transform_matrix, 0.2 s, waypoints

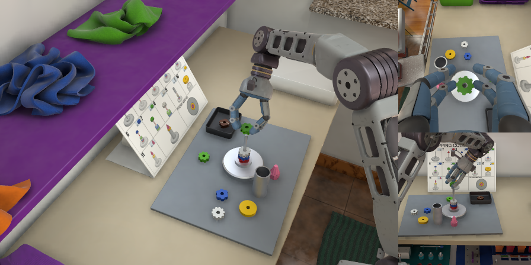R 694 -391 1043, 14 59 -79, 97 -24 0, 32, tips 18 -24 147, 18 23 147, -18 24 146, -18 -24 147. Base. Camera 669 422 1821, 14 -69 -71, -98 -19 -1
matrix: 0.189 0.971 0.143 0.694 0.769 -0.238 0.594 -0.391 0.611 -0.002 -0.792 1.043; gripper: 0.032; thumb: 0.018 -0.024 0.147; index: 0.018 0.023 0.147; middle: -0.018 0.024 0.146; ring: -0.018 -0.024 0.147
base: 0.000 0.000 0.000

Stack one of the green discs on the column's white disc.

matrix: 0.189 0.971 0.144 0.693 0.769 -0.238 0.593 -0.392 0.610 -0.002 -0.792 1.038; middle: -0.018 0.016 0.144; ring: -0.018 -0.015 0.144
